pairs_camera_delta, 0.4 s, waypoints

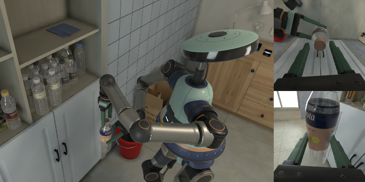R -165 247 1280, -79 49 -38, -61 -52 60, 53. L -148 140 1203, -9 79 61, -41 53 -74, 52. Camera 988, 9 -79 -61

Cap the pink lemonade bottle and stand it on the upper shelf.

R: position x=-4 y=-12 z=-2 rotation rx=-0.1 ry=+0.8 rz=+0.6 grip=-9 | L: position x=+21 y=+22 z=-40 rotation rx=+8.2 ry=-3.0 rz=+5.4
